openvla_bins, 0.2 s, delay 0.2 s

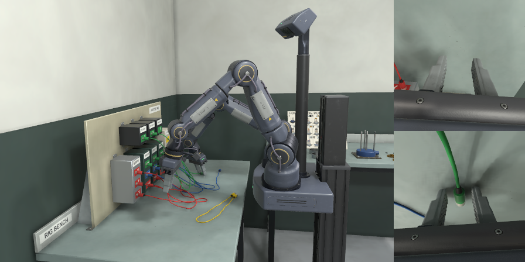R 30 243 1929, 30 87 39, -67 -10 74, 34. L -110 212 1240, -19 96 20, -19 17 -97, 34. Base. Camera 574, -2 -99 -16

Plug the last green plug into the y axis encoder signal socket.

128 128 128 128 128 128 0 128 128 128 128 128 128 79 128 128 128
